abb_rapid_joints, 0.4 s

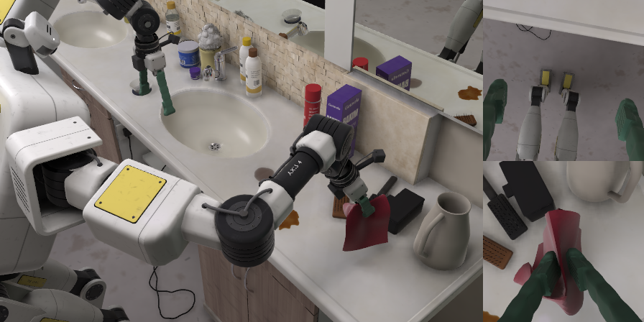R joints 110 66 -72 86 -75 -19 119, 680 -580 1031, 48 -11 -87, -23 -97 0, 8. L joints 160 4 -100 105 -71 38 -166, 434 4 1175, 0 0 -100, 0 -100 0, 124. Torso joints 447. Camera -115 -1143 1953, 46 63 -63, 79 -61 -4
T_ROB_R: MoveAbsJ [110.3,65.7,-71.8,86.3,-75.1,-19.5,118.6], vmax, fine, tool0;
T_ROB_R: g_MoveTo 8.1;
T_ROB_L: MoveAbsJ [159.9,4.1,-100.3,105.5,-70.6,38.1,-165.9], vmax, fine, tool0;
T_ROB_L: g_MoveTo 124.0;
Set_torso [447.3];

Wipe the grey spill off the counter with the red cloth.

T_ROB_R: MoveAbsJ [110.3,65.7,-71.9,86.3,-75.2,-19.7,118.9], vmax, fine, tool0;
T_ROB_R: g_MoveTo 4.6;
